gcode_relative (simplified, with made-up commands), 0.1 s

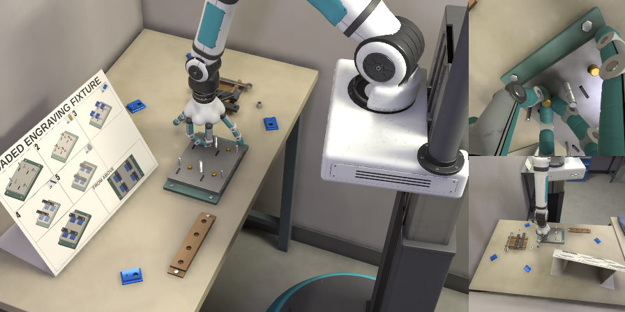R 485 -140 42, 0 0 -100, 19 98 0, 7, tips 0 -12 146, 89 -29 146, 7 9 146, -7 9 145, -100 -32 140. Base. Camera 160 1241 1364, 13 -70 -70, -98 -18 1

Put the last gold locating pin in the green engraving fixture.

G91 G1 X0.0 Y0.0 Z0.0 A0.0 B0.0 C0.0 S0.0
M100 (thumb) 0.0 -2.5 1.6
M100 (middle) 2.3 2.3 1.9
M100 (ring) -1.7 1.5 1.5
